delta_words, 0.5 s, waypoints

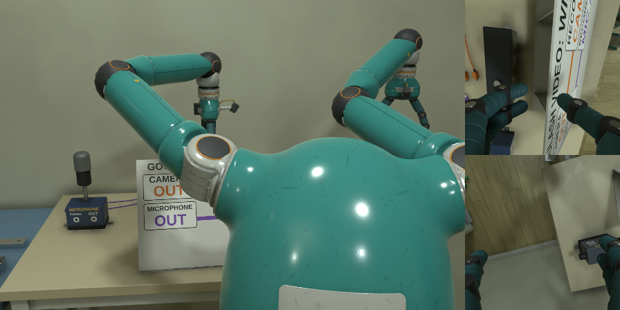R 453 343 1267, 0 100 0, -99 0 14, 126, tips 0 -75 146, 12 74 147, -12 74 147. L -66 401 1285, 0 100 1, 12 1 -99, 33, tips 0 26 145, 12 -25 146, -12 -25 146. Base. Camera 687, 0 31 95, 100 1 0

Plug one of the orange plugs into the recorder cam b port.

R down 1 tipaway 0 L left 81 down 5 away 47 ccw 13 open 2t500501500i500499500m500500500 B500500500
